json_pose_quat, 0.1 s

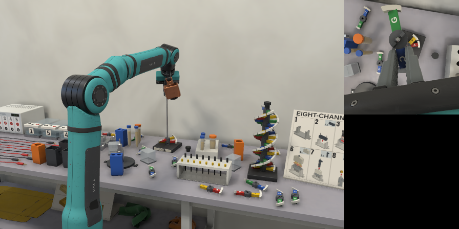R 741 147 305, 35 30 -89, 65 -76 0, 13. Base. Camera -493 -777 590, 78 57 -25, 58 -81 -1
{"arm": {"position": [0.741, 0.147, 0.305], "rotation": [0.084, -0.912, -0.335, -0.222], "gripper": 0.013}, "base": [0.000, 0.000, 0.000]}

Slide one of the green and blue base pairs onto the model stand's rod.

{"arm": {"position": [0.741, 0.147, 0.292], "rotation": [0.083, -0.914, -0.331, -0.222], "gripper": 0.000}}
